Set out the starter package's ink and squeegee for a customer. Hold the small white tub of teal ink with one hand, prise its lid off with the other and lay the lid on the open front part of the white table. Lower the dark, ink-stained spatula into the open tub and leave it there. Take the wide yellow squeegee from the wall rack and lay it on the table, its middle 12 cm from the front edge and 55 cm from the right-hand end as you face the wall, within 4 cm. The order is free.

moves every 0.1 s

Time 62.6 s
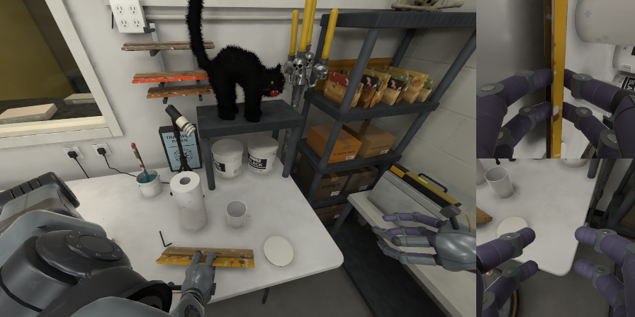C539 R604619315459566563584500555045t522468676i522532676m478532676r478468676e632567168 L470673317503564576502423564002t522511675i522490674m478490674r478511675e385583313 E532538

L499516490t500474486i500539476m500538478r500461475
L499519489501500500500t500478489i500533481m500532483r500466480
L499519490t500481491i500530483m500529485r500470483
L500517493t500483492i500529484m500528485r500473486
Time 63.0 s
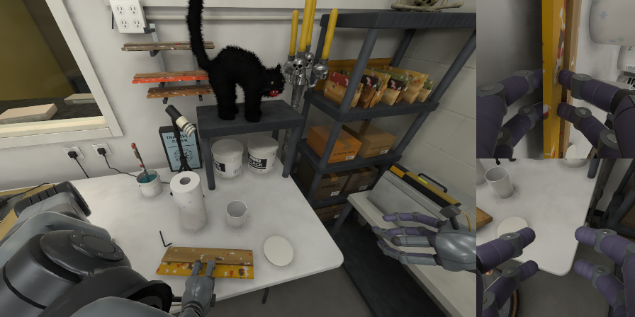C539 R604619316459566563584500555045t522468676i522532676m478532676r478468676e632567168 L469681312503563578502422563003t522510674i522487676m478487677r478509674e388590314 E532538

L500513495t500485493i500528484m500527486r500476488
L500507498t500487495i500528485m500527487r500478490
Lt500489496i500528485m500527487r500479491
L499502500i500527485m500527486r500481491
Lt500490496m500526486
